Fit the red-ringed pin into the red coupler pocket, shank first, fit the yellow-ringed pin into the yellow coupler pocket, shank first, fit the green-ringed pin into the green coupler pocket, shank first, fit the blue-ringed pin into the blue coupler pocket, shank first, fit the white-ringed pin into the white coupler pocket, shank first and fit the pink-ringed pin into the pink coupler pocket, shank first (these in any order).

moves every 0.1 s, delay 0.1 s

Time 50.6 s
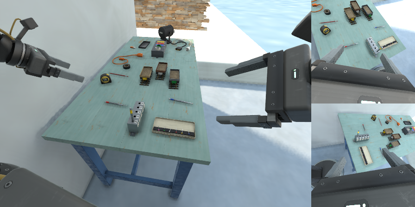C542 R543545304443563553532457585110e640517259 L434558352550568554571504430110e357527271 E521543

hold
E490503
E464509
E433518
E409524
E406525
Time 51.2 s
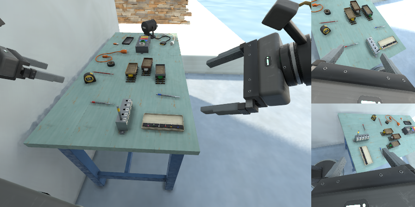C545 R530544310436563543518457589110e633516280 L415557340541568561581504442110e351526248 E512545

E425520
hold
hold
hold
hold
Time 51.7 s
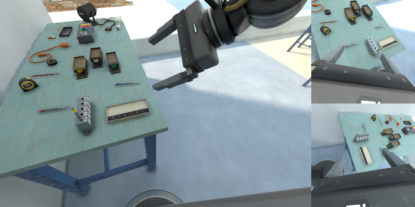C550 R504542314426563522491457590110e611514317 L385555308521568571595504469110e352524202 E494550

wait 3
R500498500 L500498500
R500493500e500493500 L500493500e500493500
R500485500e500485500 L500485500e500485500
R500477500e500477500 L500477500e500477500
R501471499e500473499 L501471499e500473500
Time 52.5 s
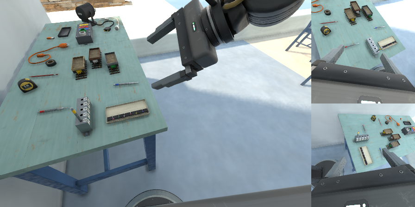C550 R503541314426563522490457590110e611513317 L385554307520568571595504469110e352522201 E494550

R501469499e500472499 L501469500e501472500
R500472500e500474499 L500472500e500474500
R500476500e500476500 L500476500e500476500
R500477500e500476500 L500476500e500477500
R500478500e500477500 L500477500e500477500
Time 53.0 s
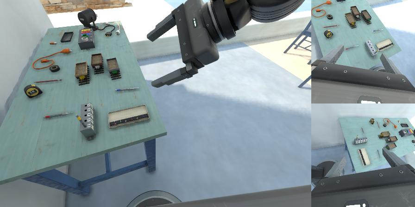C550 R503540314426563522490457590110e610513317 L385553307520568571595504469110e352523201 E494550

R500477500e500477500 L500476500e500477500
R500477500e500478500 L500477500e500477500
R500478500e500478500 L500478500e500478500
R500483500e500480501 L500483500e499481500
R500490500e500487502 L500490500e499487500
